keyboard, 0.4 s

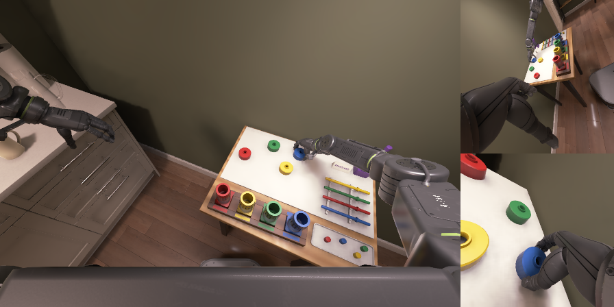R 335 693 483, 1 100 0, -35 0 94, 52, tips 13 7 105, 20 71 105, 5 72 105, -8 34 54, -18 33 48. L -390 393 311, -1 100 0, -97 -1 -26, 81, tips 13 10 103, 18 -89 104, 3 -90 105, -11 -90 102, -24 -88 86. Base. Head 0 55. Camera 1560, 0 82 57, 100 0 0

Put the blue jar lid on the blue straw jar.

R> r11 s1 q3 x15 thumb -1 2 -1 index 0 -3 -1 middle 1 -2 -1 ring 0 0 -3 little 0 1 -2
